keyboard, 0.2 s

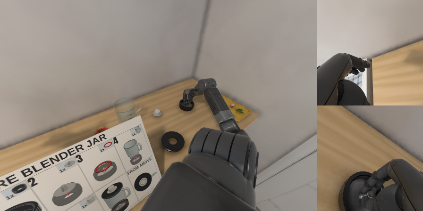R 194 520 628, 0 100 1, -40 -1 92, 4, tips 16 35 124, 24 53 125, 6 56 125, -10 43 56, -22 42 51. L -517 304 173, 0 100 0, 81 0 -59, 96, tips 15 12 123, 21 -106 124, 4 -106 125, -13 -107 122, -28 -104 102. Base. Head -54 41. Camera 555, 0 66 76, 100 -1 0

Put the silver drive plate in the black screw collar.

R> d1 x4
